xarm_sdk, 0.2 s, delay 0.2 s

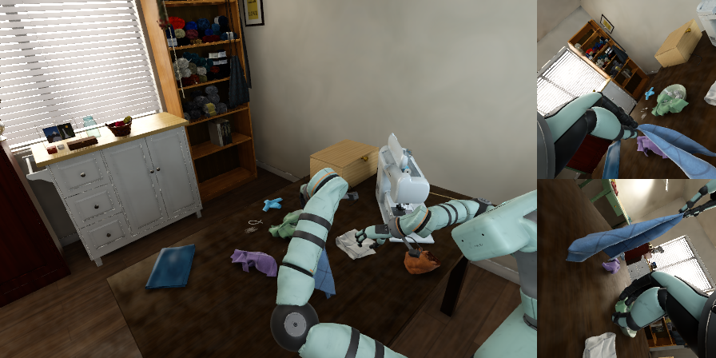R 579 -31 173, 41 -7 -91, 68 69 26, 22, tips 13 22 104, 18 57 106, 3 57 105. L 647 154 359, 25 -7 -97, -94 23 -26, 0, tips 10 -32 106, 19 -40 105, 4 -41 105. Base. Camera 84 600 845, 77 -44 -47, -54 -84 -8
right.set_servo_cartesian([578.9, -31.3, 172.5, 164.3, 19.1, 130.1])
right.set_gripper_position(234)
right.move_thumb(12.8, 21.9, 104.3)
right.move_index(17.8, 56.9, 105.6)
right.move_middle(3.5, 56.6, 105.0)
left.set_servo_cartesian([647.5, 153.5, 359.4, -165.0, -0.3, -104.1])
left.set_gripper_position(0)
left.move_thumb(10.3, -31.6, 105.8)
left.move_index(18.7, -40.3, 104.8)
left.move_middle(3.8, -40.6, 105.1)
base.move(0.0, 0.0, 0.0)

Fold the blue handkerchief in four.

right.set_servo_cartesian([578.5, -30.6, 172.2, 164.4, 19.0, 130.1])
right.set_gripper_position(235)
right.move_thumb(12.8, 22.1, 104.3)
right.move_index(17.8, 57.4, 105.9)
right.move_middle(3.5, 56.4, 105.0)
left.set_servo_cartesian([647.7, 151.4, 359.5, -164.8, -0.4, -104.1])
left.move_thumb(13.5, -47.4, 100.7)
left.move_index(17.1, -33.2, 101.5)
left.move_middle(4.0, -37.3, 103.4)
base.move(0.1, -0.1, 0.0)
